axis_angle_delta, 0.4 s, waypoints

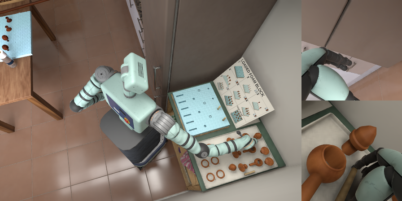R 437 -693 846, 0 0 -100, 83 -56 0, 48, tips 12 -1 104, 13 81 106, 5 37 58. L 83 383 692, 17 29 -94, -98 8 -16, 81, tips 13 10 103, 18 -89 104, 3 -90 105. Base. Camera -220 -442 2216, 28 32 -91, 70 -71 -3

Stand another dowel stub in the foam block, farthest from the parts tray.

right position: 0.0 0.0 1.2; rotation: 0.67 -0.71 -0.21 0.1; gripper: 3.1; thumb: 0.1 1.2 0.0; index: 0.1 -1.1 0.1; middle: 0.0 0.0 -0.4
left position: 0.0 0.0 0.0
base: 0.0 0.0 0.0
